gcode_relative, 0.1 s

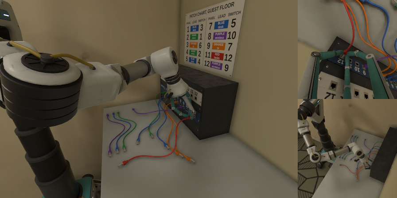R 706 -183 924, 42 9 -90, -7 100 7, 6, tips 0 -20 198, 5 1 200, -2 1 199. Base. Camera 395 -685 1262, 22 89 -40, 96 -27 -6

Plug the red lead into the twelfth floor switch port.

G91 G1 X1.3 Y0.0 Z0.9 A0.0 B-0.4 C-0.5 S16.6
